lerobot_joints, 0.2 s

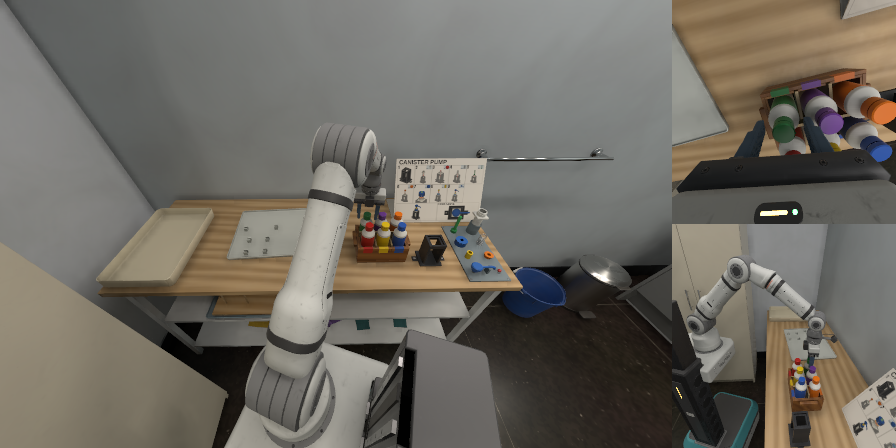R joints 92 39 86 0 56 -12, 37 -605 169, 0 1 -100, -98 -18 0, 55. Torso joints 534. Base. Head -72 43. Camera -51 71 750, 22 -70 -68, -95 -31 0
{"j1.pos": 92.1, "j2.pos": 38.9, "j3.pos": 85.6, "j4.pos": -0.1, "j5.pos": 55.8, "j6.pos": -12.3, "grip.pos": 50, "t1.pos": 533.8, "forward.pos": 0.0, "left.pos": 0.0, "turn_left.pos": 0.0, "pan.pos": -72.1, "tilt.pos": 43.0}

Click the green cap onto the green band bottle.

{"j1.pos": 92.1, "j2.pos": 37.4, "j3.pos": 84.6, "j4.pos": -0.1, "j5.pos": 58.3, "j6.pos": -12.3, "grip.pos": 50, "t1.pos": 533.9, "forward.pos": 0.1, "left.pos": 0.0, "turn_left.pos": 0.0, "pan.pos": -72.1, "tilt.pos": 43.0}
